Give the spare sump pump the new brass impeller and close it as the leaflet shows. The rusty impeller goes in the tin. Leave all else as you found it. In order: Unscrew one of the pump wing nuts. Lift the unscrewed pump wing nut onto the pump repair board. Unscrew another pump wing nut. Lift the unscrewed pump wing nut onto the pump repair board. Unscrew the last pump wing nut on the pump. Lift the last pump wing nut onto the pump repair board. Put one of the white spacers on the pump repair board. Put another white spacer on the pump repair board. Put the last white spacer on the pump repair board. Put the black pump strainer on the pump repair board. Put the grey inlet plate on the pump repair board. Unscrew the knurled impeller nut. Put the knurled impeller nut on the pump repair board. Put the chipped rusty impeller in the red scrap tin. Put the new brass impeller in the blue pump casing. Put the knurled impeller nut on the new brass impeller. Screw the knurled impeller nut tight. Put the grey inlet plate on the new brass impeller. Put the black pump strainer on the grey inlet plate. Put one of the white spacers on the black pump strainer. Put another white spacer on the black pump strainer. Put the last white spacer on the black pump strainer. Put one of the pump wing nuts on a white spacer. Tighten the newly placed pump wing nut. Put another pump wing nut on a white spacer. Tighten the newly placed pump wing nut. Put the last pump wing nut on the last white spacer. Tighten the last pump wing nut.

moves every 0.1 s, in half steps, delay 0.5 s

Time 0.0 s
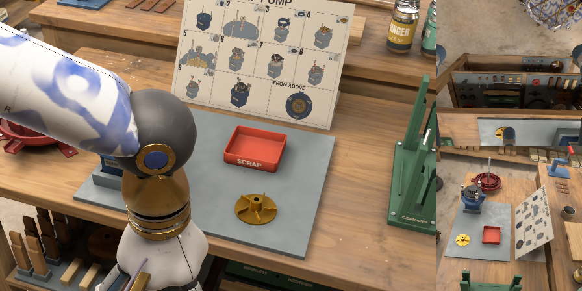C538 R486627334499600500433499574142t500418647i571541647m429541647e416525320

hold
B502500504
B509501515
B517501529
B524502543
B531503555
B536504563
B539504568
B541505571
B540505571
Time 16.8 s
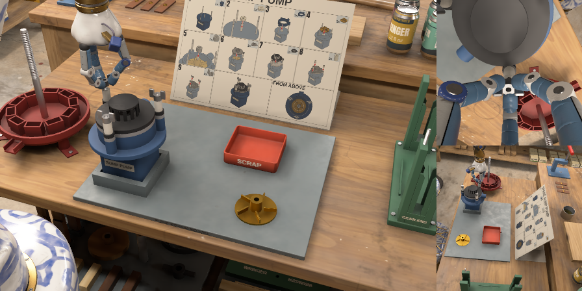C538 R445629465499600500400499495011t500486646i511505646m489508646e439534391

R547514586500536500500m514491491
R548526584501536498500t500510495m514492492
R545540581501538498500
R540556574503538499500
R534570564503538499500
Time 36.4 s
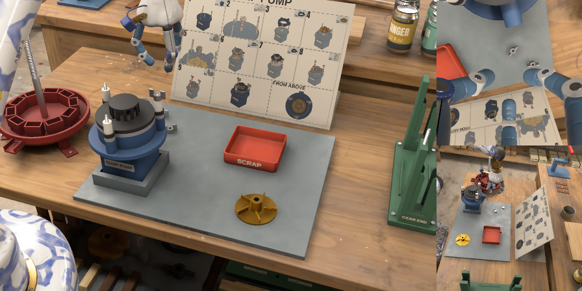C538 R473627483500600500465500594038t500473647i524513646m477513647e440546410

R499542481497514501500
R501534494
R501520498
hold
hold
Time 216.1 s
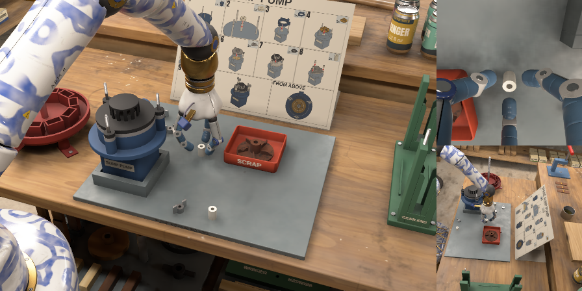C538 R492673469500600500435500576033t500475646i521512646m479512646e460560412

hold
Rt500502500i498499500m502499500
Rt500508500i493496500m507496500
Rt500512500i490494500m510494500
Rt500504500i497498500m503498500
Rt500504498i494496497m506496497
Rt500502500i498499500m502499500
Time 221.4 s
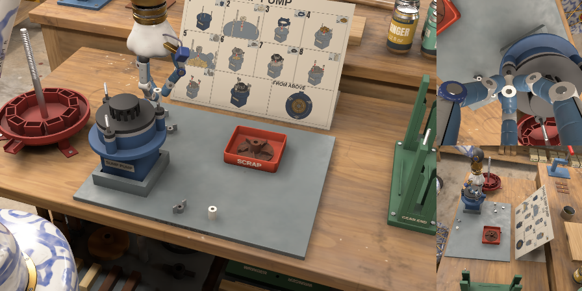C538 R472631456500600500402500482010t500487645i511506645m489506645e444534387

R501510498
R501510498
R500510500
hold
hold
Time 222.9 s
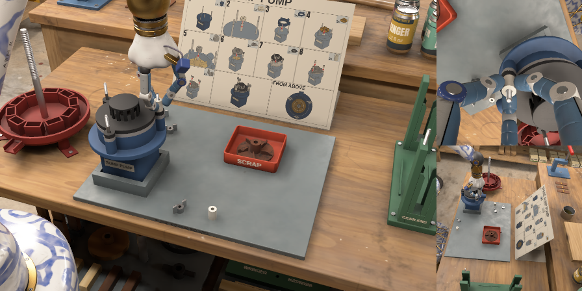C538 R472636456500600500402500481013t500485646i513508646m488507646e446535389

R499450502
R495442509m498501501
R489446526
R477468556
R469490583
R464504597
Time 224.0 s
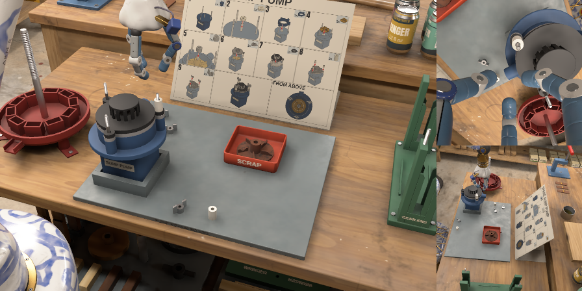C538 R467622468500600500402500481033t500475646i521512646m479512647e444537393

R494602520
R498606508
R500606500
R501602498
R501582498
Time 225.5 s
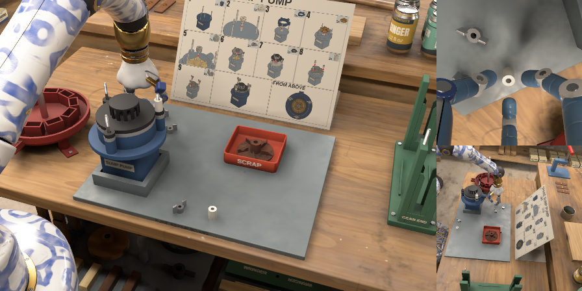C538 R457670493500600500402500482033t500475646i521512646m479512647e449566423

R500510500
R500508500
R500508500
R501510498
R501510498
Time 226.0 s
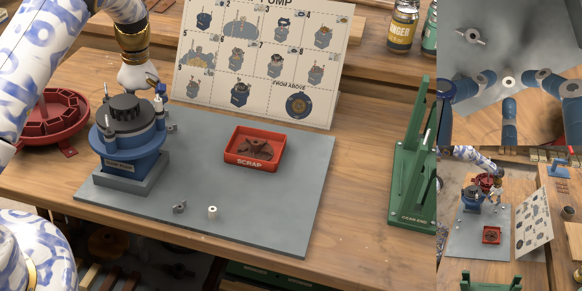C538 R457671493500600500402500482033t500475646i521512646m479512647e449566424

R500508500
R500504500
hold
hold
hold
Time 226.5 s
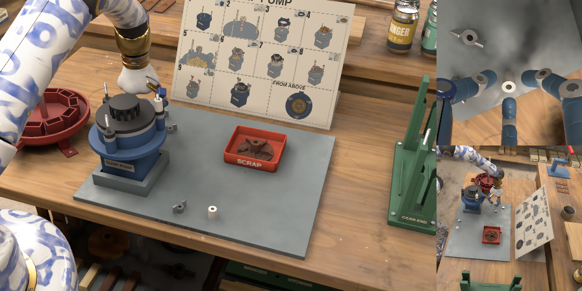C538 R457674493500600500402500482033t500475646i521512646m479512647e450568424

Rt500505500i496498500m505497500
Rt500511500i491495500m510494500
Rt500512500i490494500m510494500
Rt500503499i497498499m504498498
Rt500506497i492495496m509495495
Rt500509495i488493493m513493493
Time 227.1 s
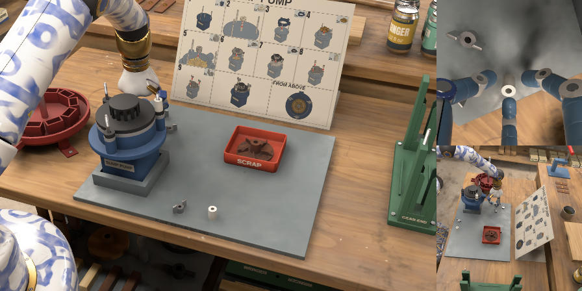C538 R457675493500600500402500482033t500475646i521512646m479512647e450568425

R500490500t500510495i487493493m513492493
R500474500
R500450500
R500426500t500509496
R498406499
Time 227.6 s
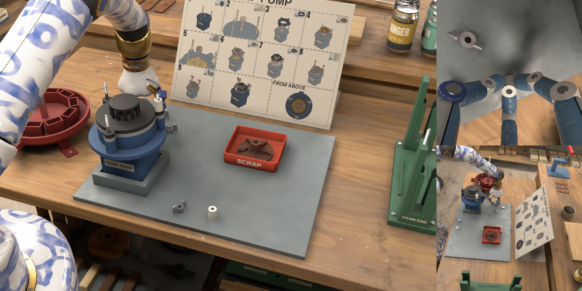C538 R457675493500600500402500482012t500486646i512507645m488507645e450568425

R499396497
R502396496
R500396496
R497400485
R495404468
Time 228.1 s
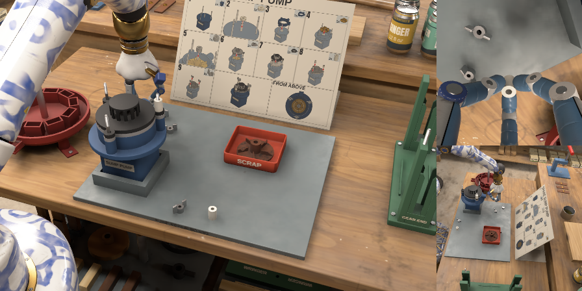C538 R457662493500600501402500482010t500486645i512507645m489506645e449563422

R492418446
R490440425
R486462407
R486482399
R487494398
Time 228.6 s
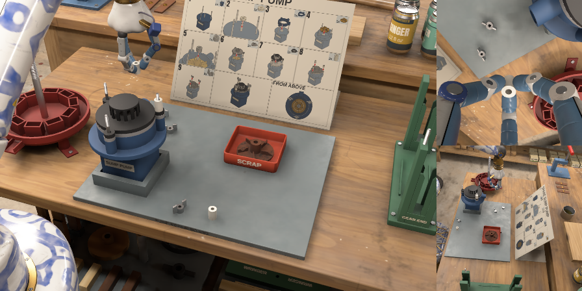C538 R456634491500600501402500482010t500486646i512507645m489506645e446551413

R487500396
R486502395
R485502397
R489502410
R493500433
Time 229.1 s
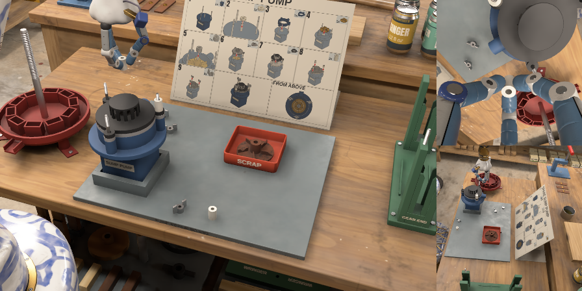C538 R453621468500600501402501482010t500486646i512507645m489506645e439535393

R495500459
R498502483i489493494
hold
hold
hold
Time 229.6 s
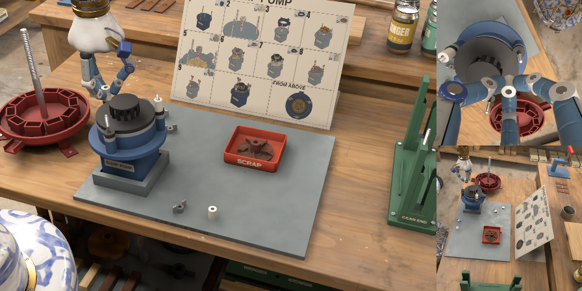C538 R450621441500600501402500482010t500486646i512507645m489506645e426525372

R500502500498500499500
R500506500
R500510500
R501510498
R501510498
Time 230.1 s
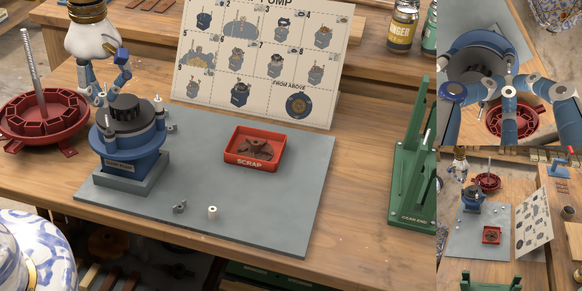C538 R450622438500600501402500482010t500486646i512506645m489506645e422525368

R500512500
R500512500
R502510501
R502508501
R501510498
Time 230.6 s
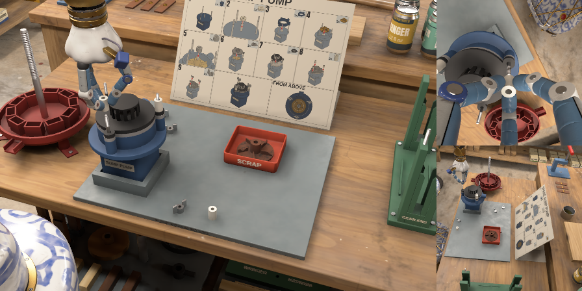C538 R450624438500600500402500482010t500486646i512506645m489506645e423525369

R501510498
R500510500
R500510500t500510495m511492493
R500510500
R500510500
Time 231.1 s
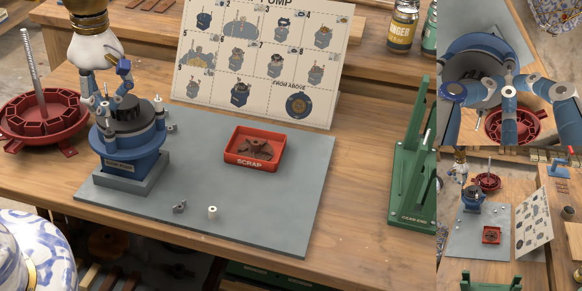C538 R450627438500600500402500482010t500486646i512506645m489506645e424525370

R500510500
R500510500
R500510500
R500510500
R500510500
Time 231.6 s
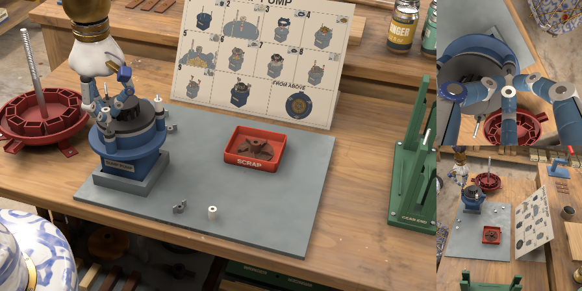C538 R450630437500600500402500482010t500486646i512506645m489506645e426525371

R500510500
R500510500
R500508500
R500508500
R500510500
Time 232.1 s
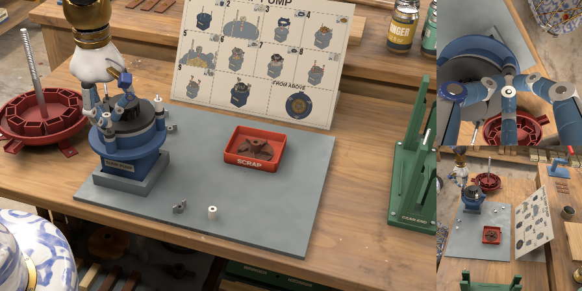C538 R450633437500600500402500482010t500486646i512506645m489506645e427526373

R500510500
hold
hold
hold
Rt500507497i493495497m508494496
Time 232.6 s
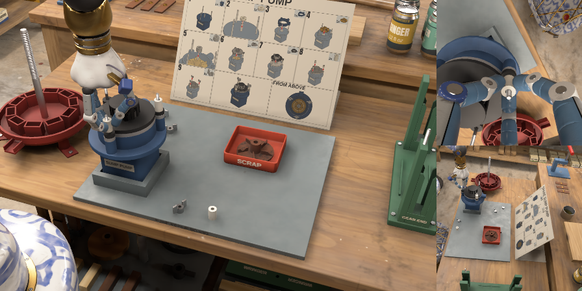C538 R450635437500600500402500482010t500486646i512506645m489506645e428526374

Rt500502499i498499499m502498499
Rt500499500i501500500m499500500
Rt500499500i501501500m499501500
Rt500498500i501501500m499501500
Rt500498500i502501500m498501500
R500498500t500493500i506503500m493504500
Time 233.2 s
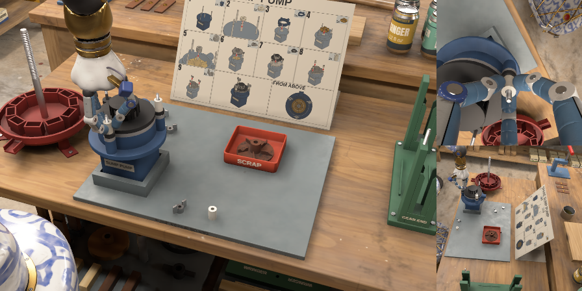C538 R450636437500600500402500482011t500486646i512506646m489506646e428526374

R500492500t500492500i507504500m492505500
R500472500500498500500i506504501
R503454499t500497501
R509444496500500500500m498501501
R520446492i501501500
R548464482500502500500
R573486473
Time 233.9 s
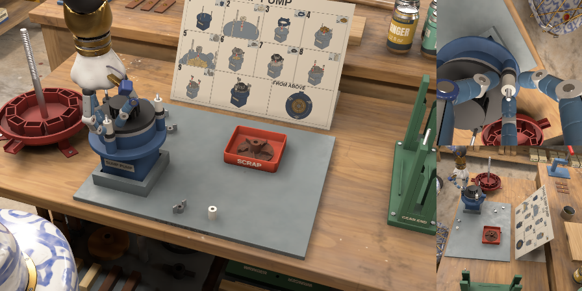C538 R450635437500600500402500482028t500477646i519510646m481511646e428526374

R588502467499504502500
R593508466
R593516466498504499500
R590528467499504497500
R585544468
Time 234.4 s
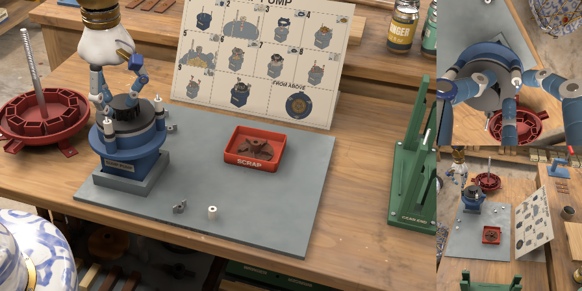C538 R458623435500600500402500482033t500475647i521512646m478513647e424525369

R577556471501504498500
R562572477e563522513
R548584482499504497500
R533592488
R522598493501502498500
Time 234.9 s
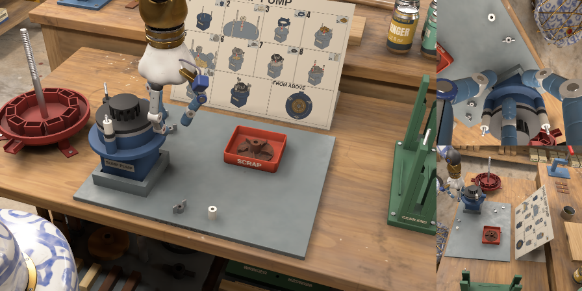C538 R483628426499600500401499486034t500475647i521512646m478512647e434527371

R511598497501504498500
R503594499
R499574502
R499552502
R497526501
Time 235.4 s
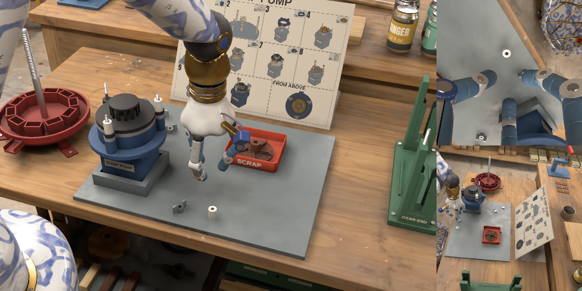C538 R497650421499600500401499489034t500475647i521512646m478512647e451533377

hold
hold
hold
hold
R500502500
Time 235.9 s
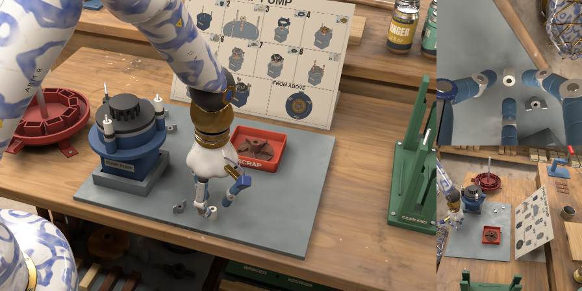C538 R498670420499600500400499490034t500475647i521512646m478512647e463543384

R500506500
R502508501
R502508501
R500508500
R500508500
R500510500
R499510502
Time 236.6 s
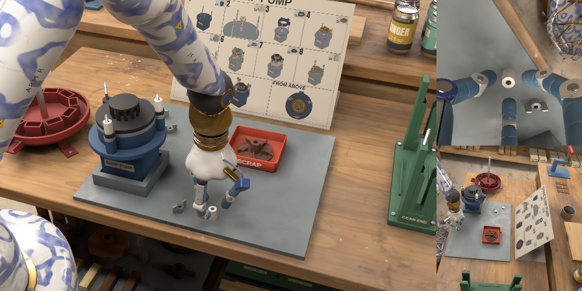C538 R498671420500600500400500490034t500475647i521512646m478512647e463543384

R497508501
R500508500
hold
hold
hold
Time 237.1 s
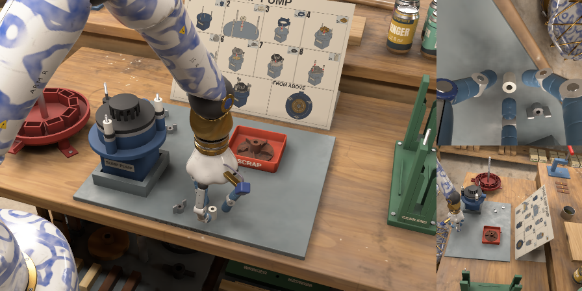C538 R498673420500600500400500490034t500475647i521512646m478512647e465545386

Rt500504500i498499500m503498500
Rt500509500i493496500m508496500
Rt500512500i490494501m511494500
Rt500506500i491495500m505497500
Rt500504500i495497500m505497500
Rt500503499i496498498m504497498
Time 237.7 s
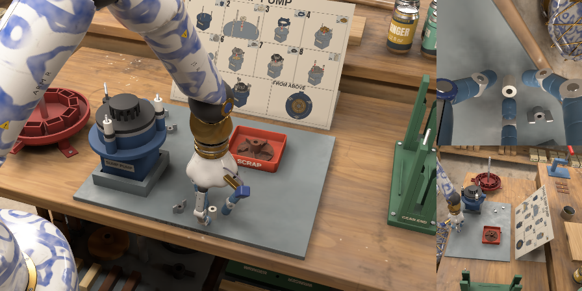C538 R498675420500600500400500490034t500475647i521512646m478512647e465546386

Rt500507496i493496495m509495495
Rt500508496i491495494m510495494
R500498500t500507497i493496496m508496496
R498484499t500507497i492495496m509495495
R498466499
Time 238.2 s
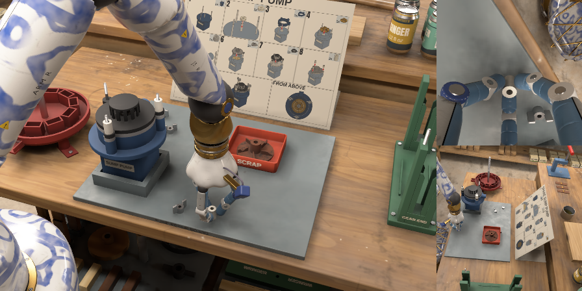C538 R498675420500600500400500490014t500486647i513507647m486508647e465546386

R500440500
R500416500
R497404501t500508496i491495495m510494494
R494400503499498502500t500509495i489494494m511493493
R488400510499496502500t500510495i488493494m512492493
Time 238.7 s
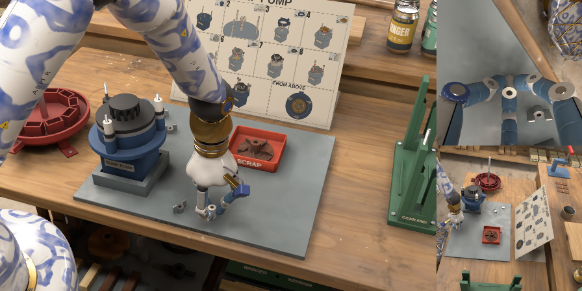C538 R498674420500600500400500490011t500488646i512507646m488507646e465545386

R480404516t500510495i488493493m513492493
R467410528499498502500
R457418538499498502500m513492492
R446432550499496502500
R438446557
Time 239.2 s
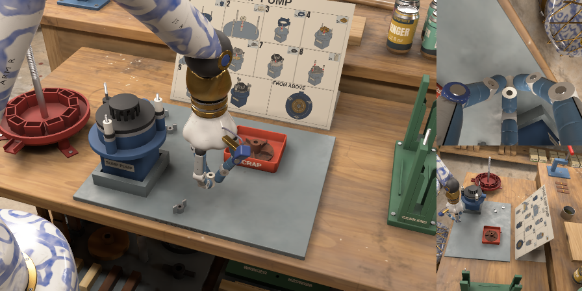C538 R497651421500600500401500490010t500488646i512507646m488507646e453535377

R430464563499498502500
R427476565502498501500
R424486566502496501500
R424494566t500509495i490494494m512493493
R423500568t500507497i492496496m509494495
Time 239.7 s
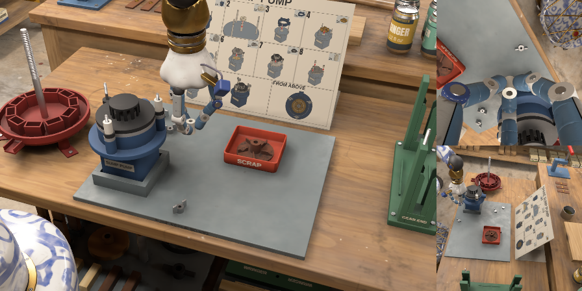C538 R487628429501600500401500487010t500488646i512507646m488507646e440529374

R424500566501498503500
R424500566501496503500m510494495
R429500562m509495495
R444500550
R462498534t500508496i492495496m510494494
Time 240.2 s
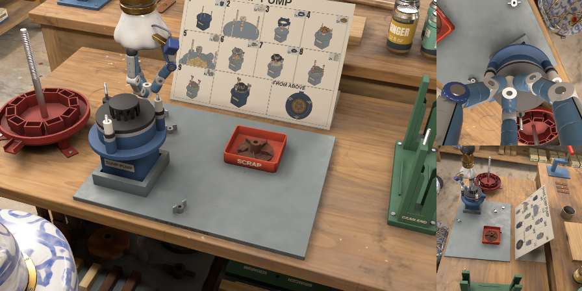C538 R467621447501600500401501484010t500488646i512507646m488507646e435528378

R480500516
hold
hold
hold
hold
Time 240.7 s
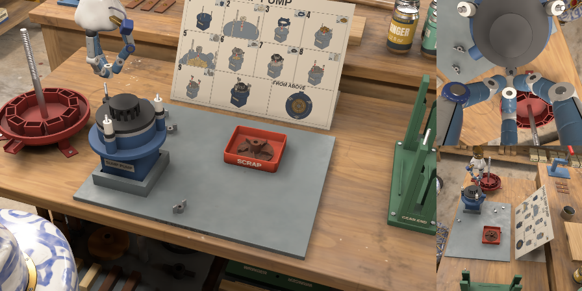C538 R447621464500600499401500483011t500488646i512507646m488507646e435532388

hold
R500504500
R503508499
R503510499
R501510498
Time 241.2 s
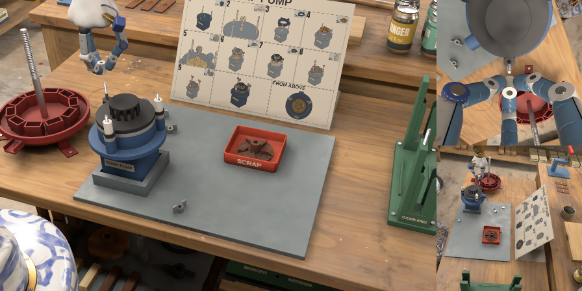C538 R445622466500600500401500483010t500488646i512507646m488507646e435532389

R500510500
R500510500
R501512498
R501512498
R502510501501500498500
R502510501
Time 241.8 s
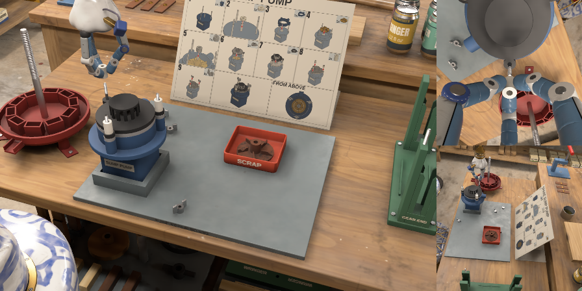C538 R445624465500600500402500483010t500488646i512507646m488507646e435532390

R500510500
R500510500
R500508500
R500508500
R500510500
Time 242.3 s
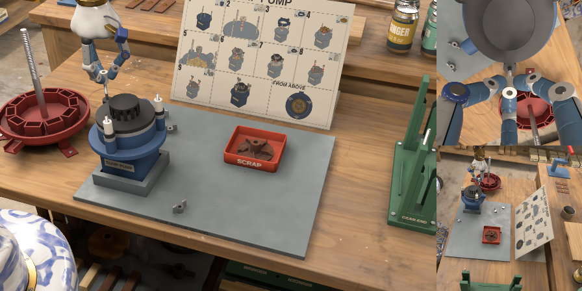C538 R445627466500600500402500483010t500488646i512507646m488507646e436533390

R500510500
R500510500
R500510500
R500510500
R500510500
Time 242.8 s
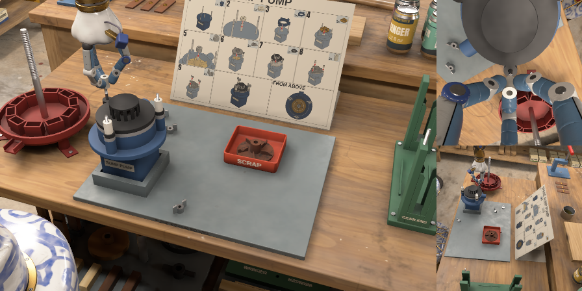C538 R445630466500600500402500483010t500488646i512507646m488507646e436533391

R500510500
R500510500i493496496m510495495
R500510500
R500510500
R500510500
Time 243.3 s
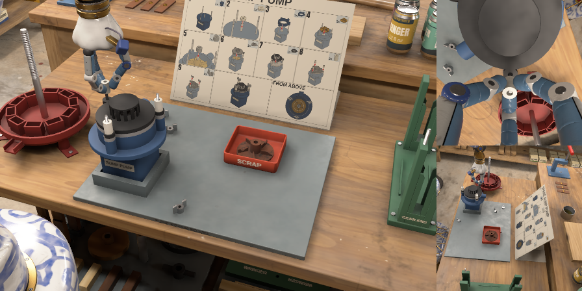C538 R445633466500600500402500483010t500488646i512507646m488507646e437534392

R501508498
hold
hold
R500498500500498500500t500506497i494496497m507495496
Rt500502499i498499499m503498499
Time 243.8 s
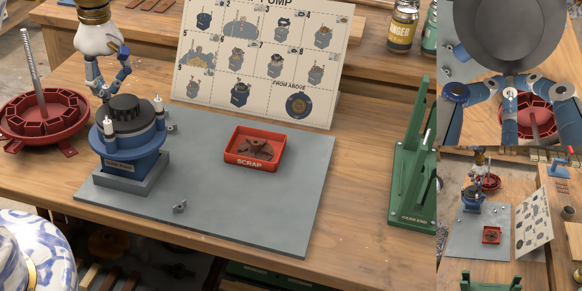C538 R445635466500600500401500483011t500488646i512507646m488508646e438535393

Rt500499500i501500500m499500500
Rt500499500i501501500m499501500
Rt500498500i501501500m499501500
Rt500498500i502501500m498501500
R500498500t500494500i504502500m496502500
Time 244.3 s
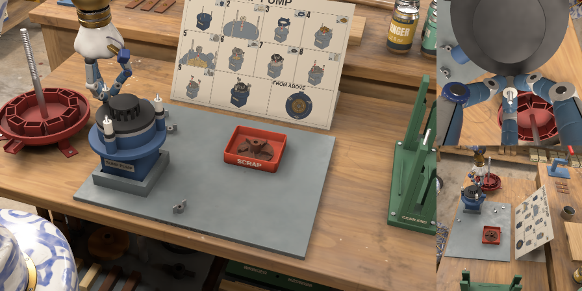C538 R445636465500600500402500482011t500488646i512507646m488508646e438535394

R500492500t500489500i509505500m491505500
R500470500t500490500
R501448498t500493500m494503500
R508440489
R521448477
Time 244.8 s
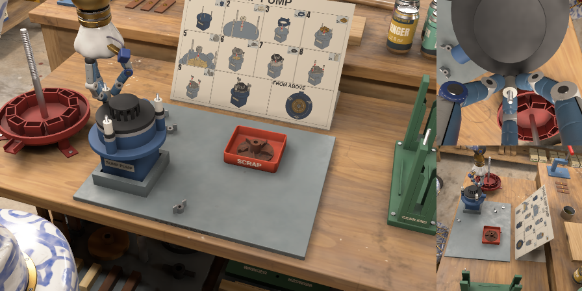C538 R445636465500600500402500482016t500485646i514508646m486509647e438535394

R542470452
R562490431
R571498422
R573500419
R572502416
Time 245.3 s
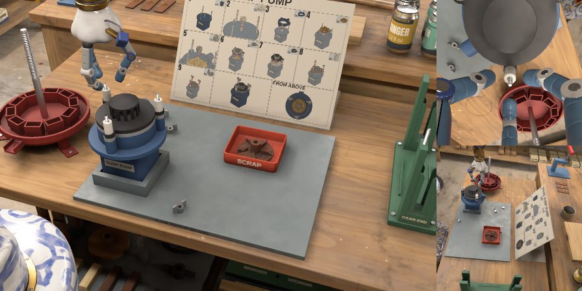C538 R446627465500600501402501482037t500474646i523513646m477514647e436532389

R571508418
R568526423
R562548431498498499500
R549572447
R533592463498500499500
